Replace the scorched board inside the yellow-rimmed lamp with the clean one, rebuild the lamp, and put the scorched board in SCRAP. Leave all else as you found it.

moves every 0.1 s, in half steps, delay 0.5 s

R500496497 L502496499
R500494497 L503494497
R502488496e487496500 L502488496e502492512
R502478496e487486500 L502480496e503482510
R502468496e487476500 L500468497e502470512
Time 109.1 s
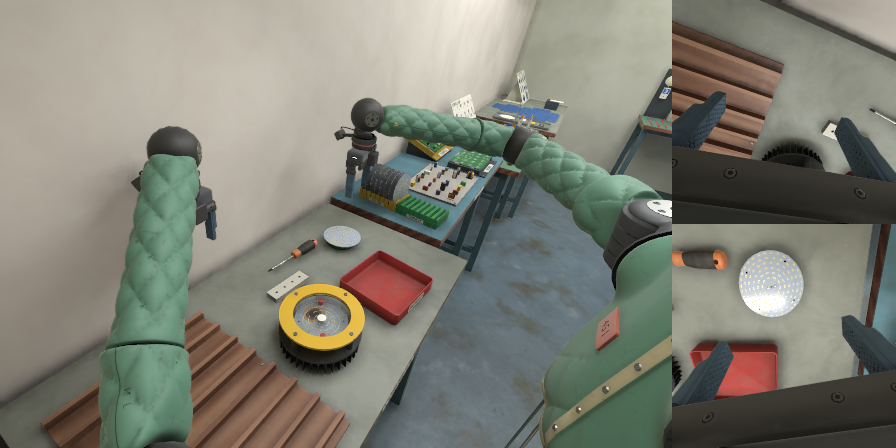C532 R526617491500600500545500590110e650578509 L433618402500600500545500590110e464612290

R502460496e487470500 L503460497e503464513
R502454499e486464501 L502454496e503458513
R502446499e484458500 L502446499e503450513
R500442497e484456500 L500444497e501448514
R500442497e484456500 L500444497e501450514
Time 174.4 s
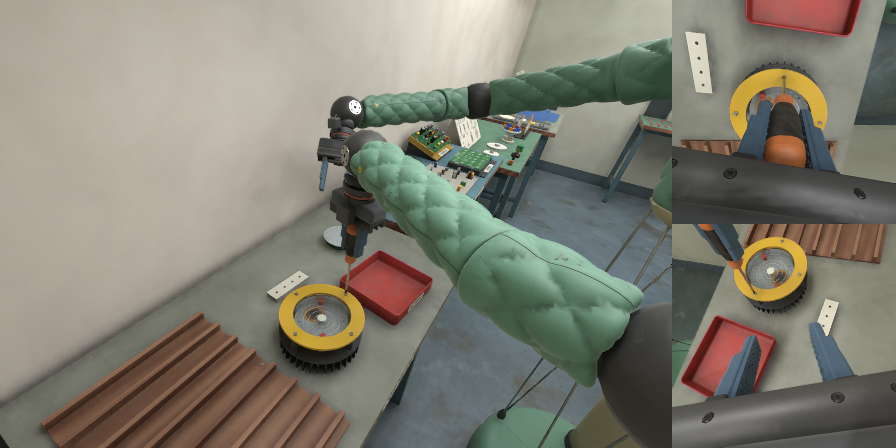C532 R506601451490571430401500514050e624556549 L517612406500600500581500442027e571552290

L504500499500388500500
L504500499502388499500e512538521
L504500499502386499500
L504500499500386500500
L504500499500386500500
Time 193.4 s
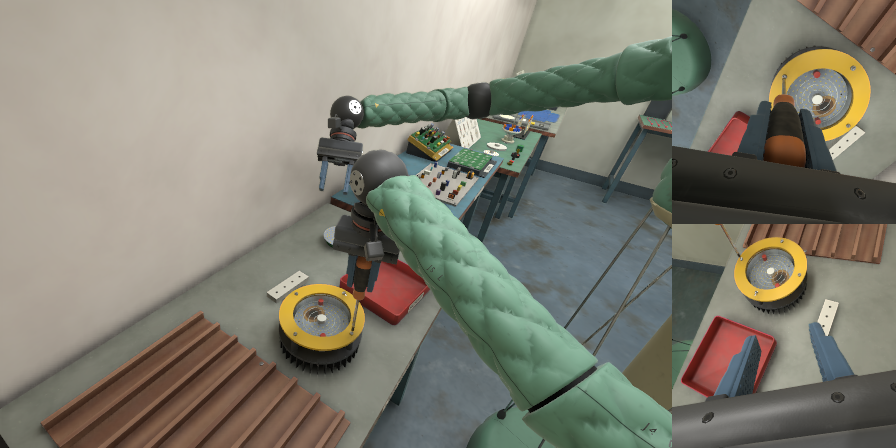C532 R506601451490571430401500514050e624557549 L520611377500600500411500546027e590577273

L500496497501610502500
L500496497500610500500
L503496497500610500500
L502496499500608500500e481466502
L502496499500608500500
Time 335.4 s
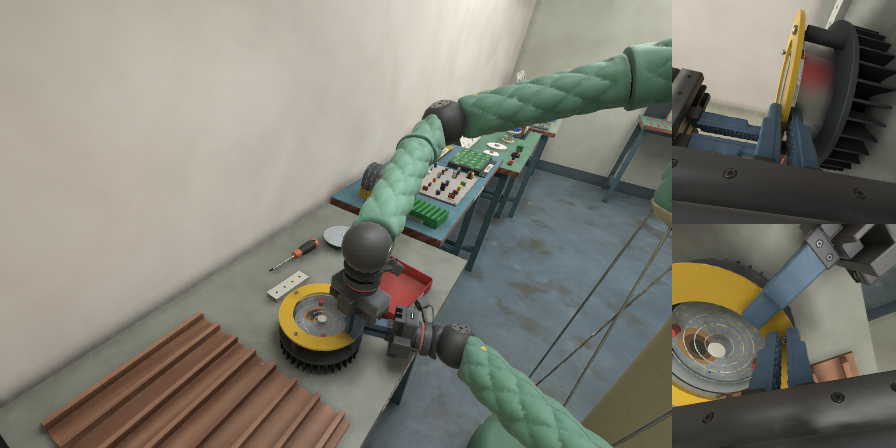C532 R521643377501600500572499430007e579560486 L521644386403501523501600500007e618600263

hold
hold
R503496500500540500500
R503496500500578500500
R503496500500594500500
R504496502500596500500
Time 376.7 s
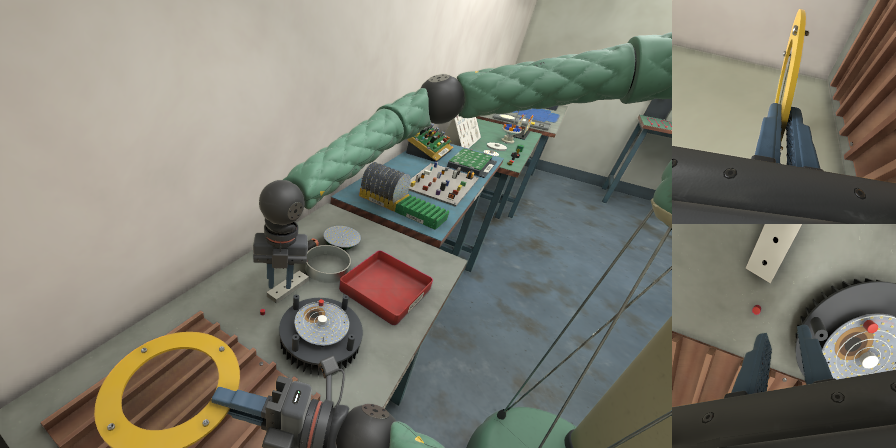C532 R485640405499600500600501509028e575544489 L467622326403501523501600500007e612572239

hold
hold
hold
hold
hold
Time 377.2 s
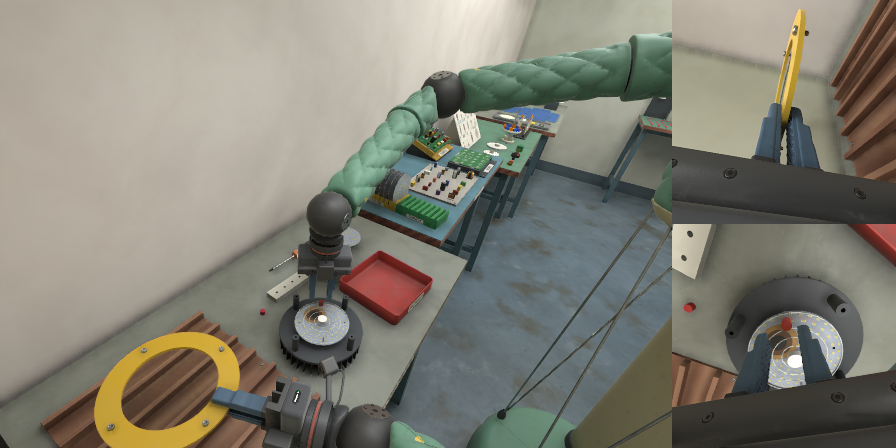C532 R504643401499600500600501509028e578545497 L467622326403501523501600500007e612572239

hold
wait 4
R501516504
R502534506
R504538505
R504528502
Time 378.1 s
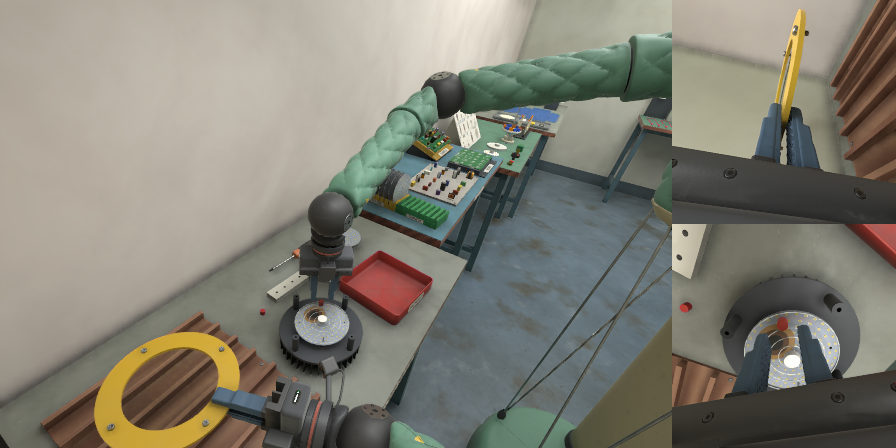C532 R504643401500600500600500509028e578545497 L467622326403501523501600500007e612572239

R501514502501500502500
hold
R503504503500500500472
hold
hold
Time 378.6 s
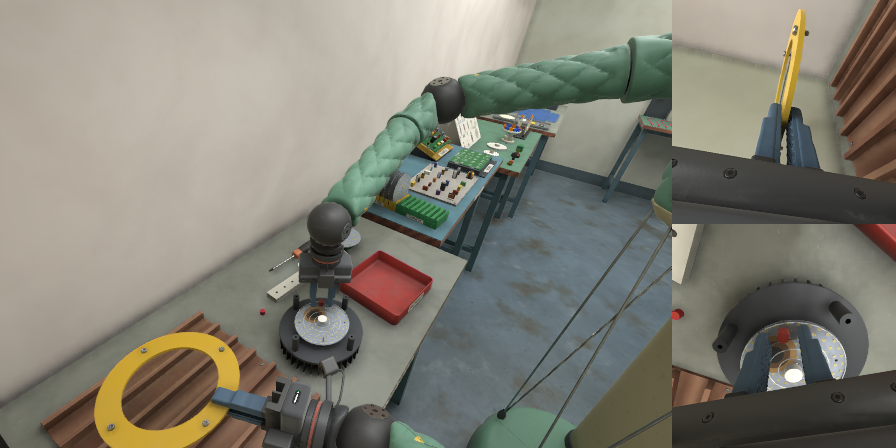C532 R504650401500600500600500509028e578548495 L467622326403501523501600500007e612572239

hold
hold
hold
hold
hold
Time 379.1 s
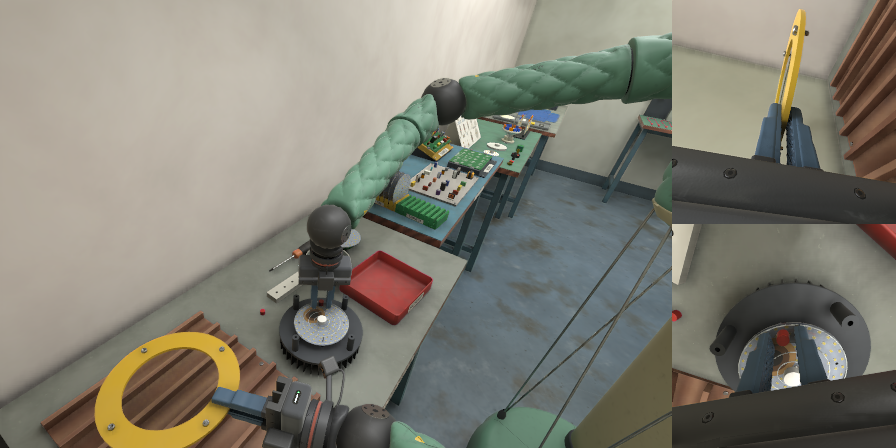C532 R504650401500600500600500509011e578549495 L467622326403501523501600500007e612572239

R503504503501500502500
R501502502510500502500
R501502502520500502500
R501502502524500501500
R503500500523500502500
R503496500
R504492502504500502500
R503492503
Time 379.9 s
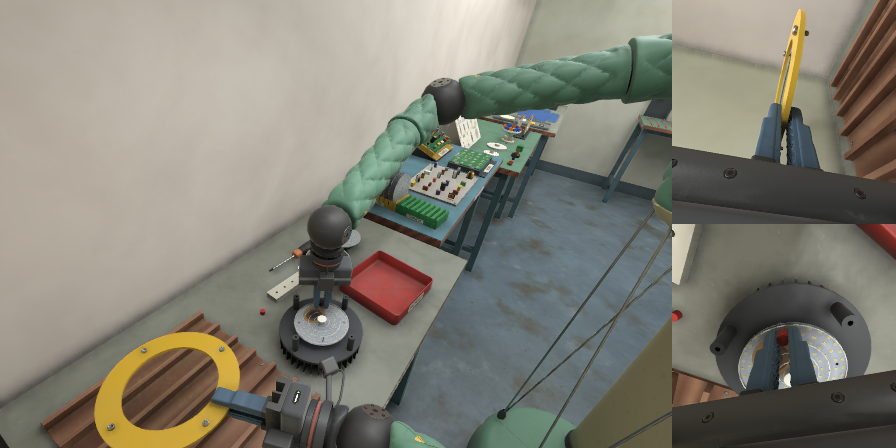C532 R504650401499600505600500509011e576547491 L467622326403501523501600500007e612572239

hold
hold
hold
R503494500
hold
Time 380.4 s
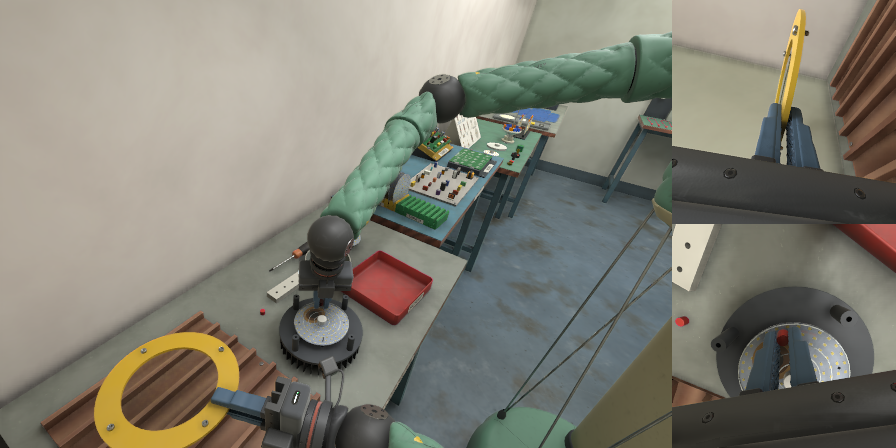C532 R504649401498598517600500509011e574545488 L467622327403501523501600500007e611572239

hold
R501494502
R503486503
R503468513497500500500
R504448533494500499500
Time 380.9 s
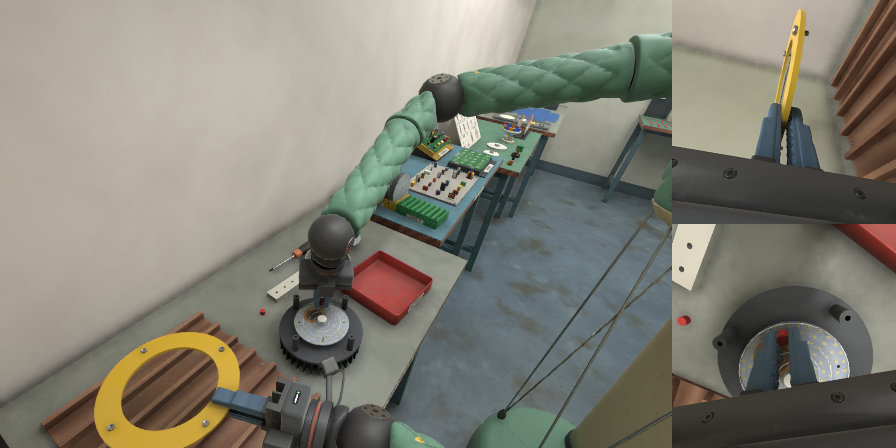C532 R504648401498598517600501509011e574545487 L467622326403501523501600500007e612572239

R502452560490500498500
R501474581486500499500
R502502591483500498500
R502518591483500498500
R500540577486500499500
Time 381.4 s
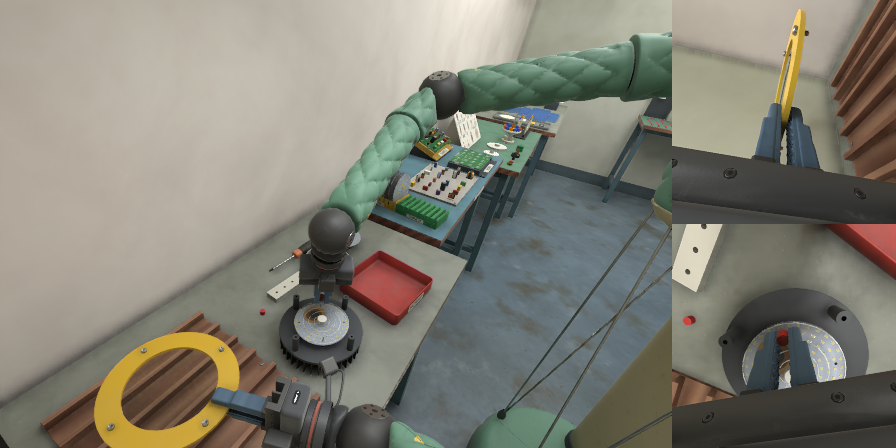C532 R504645403498599516600501509011e574543489 L467622326403501523501600500007e612572239

R501564548490500500500
R502582524
R503592513
R503572503
R503548500
